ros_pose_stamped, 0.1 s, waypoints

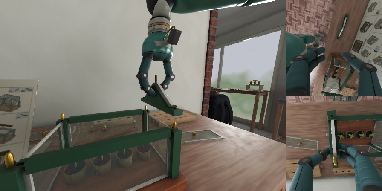R 436 -172 222, 0 3 -100, -1 100 3, 16, tips 0 -16 144, 12 16 146, -12 17 146. L 315 255 312, -1 0 -100, 97 26 0, 45, tips 0 32 146, 12 -31 147, -12 -31 147. Base. Head -22 8. Camera 194 -35 247, 92 -37 -14, -37 -93 0
right_pose: {position: {x: 0.4363, y: -0.1716, z: 0.2222}, orientation: {x: 0.003, y: -1.000, z: -0.016, w: 0.001}}
right_gripper: {position: 0.0157}
right_thumb: {thumb_x: 0.0000, thumb_y: -0.0164, thumb_z: 0.1444}
right_index: {index_x: 0.0115, index_y: 0.0164, index_z: 0.1461}
right_middle: {middle_x: -0.0115, middle_y: 0.0166, middle_z: 0.1458}
left_pose: {position: {x: 0.3154, y: 0.2548, z: 0.3117}, orientation: {x: -0.610, y: -0.792, z: 0.001, w: 0.003}}
left_gripper: {position: 0.0452}
left_thumb: {thumb_x: 0.0000, thumb_y: 0.0315, thumb_z: 0.1456}
left_index: {index_x: 0.0115, index_y: -0.0306, index_z: 0.1466}
left_middle: {middle_x: -0.0115, middle_y: -0.0309, middle_z: 0.1469}
base: {forward: 0.0000, left: 0.0000, turn_left: 0.000}
head: {pan: -0.382, tilt: 0.140}

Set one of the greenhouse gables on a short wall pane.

right_pose: {position: {x: 0.4361, y: -0.1708, z: 0.2152}, orientation: {x: 0.003, y: -1.000, z: -0.018, w: 0.002}}
right_gripper: {position: 0.0015}
right_thumb: {thumb_x: 0.0000, thumb_y: 0.0124, thumb_z: 0.1288}
right_index: {index_x: 0.0115, index_y: -0.0079, index_z: 0.1354}
right_middle: {middle_x: -0.0115, middle_y: -0.0066, middle_z: 0.1359}
left_pose: {position: {x: 0.3153, y: 0.2548, z: 0.3117}, orientation: {x: -0.613, y: -0.790, z: -0.001, w: 0.001}}
left_gripper: {position: 0.0447}
left_thumb: {thumb_x: 0.0000, thumb_y: 0.0317, thumb_z: 0.1456}
left_index: {index_x: 0.0115, index_y: -0.0312, index_z: 0.1466}
left_middle: {middle_x: -0.0115, middle_y: -0.0311, middle_z: 0.1469}
base: {forward: 0.0000, left: -0.0001, turn_left: 0.000}
head: {pan: -0.379, tilt: 0.140}
